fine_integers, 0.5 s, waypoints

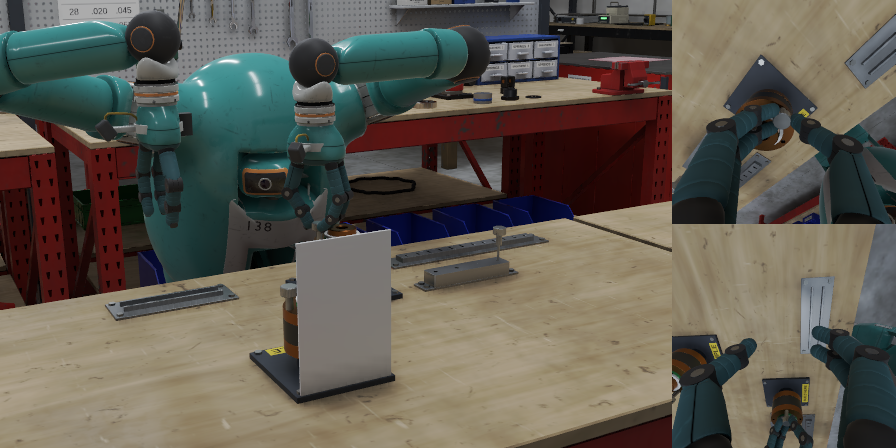R 436 -302 1025, 1 -1 -100, -100 0 -1, 61, tips 0 -40 146, 12 38 147, -12 38 147. L 442 -68 981, 0 0 -100, -78 -63 0, 11, tips 0 15 145, 12 -13 146, -12 -14 146. Base. Camera 1627 -632 1320, -86 43 -26, 45 89 -2
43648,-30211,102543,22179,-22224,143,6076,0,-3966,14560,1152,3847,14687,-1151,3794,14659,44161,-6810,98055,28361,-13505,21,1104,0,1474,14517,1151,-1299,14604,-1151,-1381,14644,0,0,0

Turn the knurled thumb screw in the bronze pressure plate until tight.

43658,-30189,102594,22177,-22230,150,6149,0,-4017,14561,1152,3883,14690,-1151,3913,14663,44057,-6577,98040,16777,-26542,29,0,0,396,14042,1151,-540,14316,-1151,-526,14275,1,-1,1
